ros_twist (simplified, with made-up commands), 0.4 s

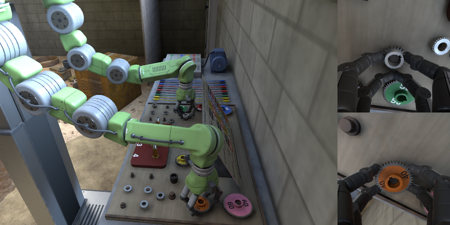R 650 -296 32, 0 0 -100, 82 57 0, 41, tips 19 -28 146, 18 29 146, -18 29 146, -18 -28 146. L 576 221 30, 0 0 -100, -98 -17 0, 25, tips 18 21 146, 18 -21 146, -18 -5 145, -18 5 145. Base. Camera 625 -765 656, -11 84 -53, 99 11 -4

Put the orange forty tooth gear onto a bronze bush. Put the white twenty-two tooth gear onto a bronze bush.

right_twist: {linear: {x: 0.001, y: 0.001, z: 0.042}, angular: {x: 0.00, y: 0.00, z: 0.00}}
right_gripper: {position: 0.026}
right_thumb: {thumb_x: 0.000, thumb_y: 0.000, thumb_z: 0.000}
right_index: {index_x: 0.000, index_y: 0.000, index_z: 0.000}
right_middle: {middle_x: 0.000, middle_y: 0.000, middle_z: 0.000}
right_ring: {ring_x: 0.000, ring_y: 0.000, ring_z: 0.000}
left_twist: {linear: {x: 0.000, y: 0.000, z: 0.000}, angular: {x: 0.00, y: 0.00, z: 0.00}}
left_gripper: {position: 0.010}
left_thumb: {thumb_x: 0.000, thumb_y: 0.000, thumb_z: 0.000}
left_index: {index_x: 0.000, index_y: 0.000, index_z: 0.000}
left_middle: {middle_x: 0.000, middle_y: 0.000, middle_z: 0.000}
left_ring: {ring_x: 0.000, ring_y: 0.000, ring_z: 0.000}
cmd_vel: {linear: {x: 0.000, y: 0.000}, angular: {z: 0.000}}
